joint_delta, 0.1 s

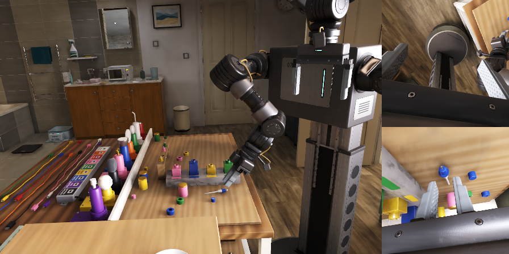R joints 96 -22 -135 113 -79 -23 78, 441 -79 61, 51 -29 -81, 50 87 0, 24. L joints 153 31 -118 126 -65 46 -165, 379 222 432, 0 0 -100, 23 -97 0, 110. Torso joints 762. Base. Camera 1038 647 580, -50 -81 -30, -84 54 -5

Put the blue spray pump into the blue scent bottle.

R500499500498500502499500 L500501500501500500500500 B500500500
